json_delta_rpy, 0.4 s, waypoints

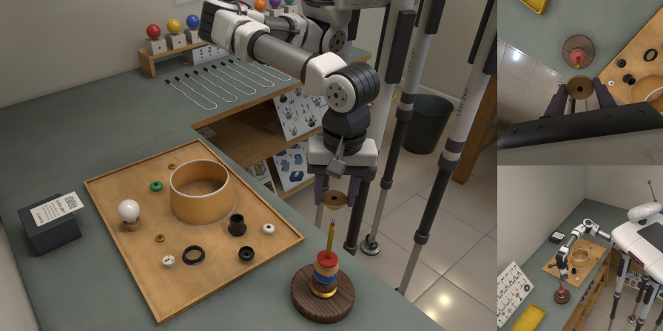R 361 513 271, 0 1 -100, 97 -23 0, 48. Base. Camera 580 1016 762, -10 -78 -61, -99 14 -3

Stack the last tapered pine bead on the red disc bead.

{"arm": {"position": {"x": 5.1, "y": 21.8, "z": -3.9}, "grip": 0.39}, "base": {"forward": -0.2, "left": 0.1, "turn_left": 0.0}}
